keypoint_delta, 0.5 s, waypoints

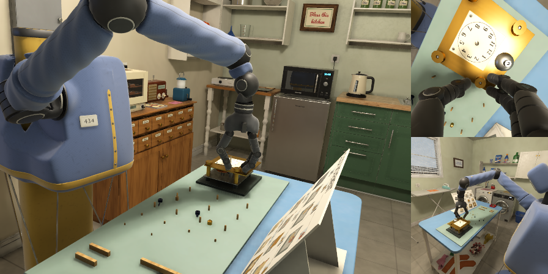R 135 368 1028, 0 100 0, 100 0 5, 32, tips 0 -29 177, 15 25 178, -15 25 178. Base. Camera 472, 2 26 96, 100 -8 0

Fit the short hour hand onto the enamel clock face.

R500471500504500501495500501t500502499i500501500m500500500 B500500500
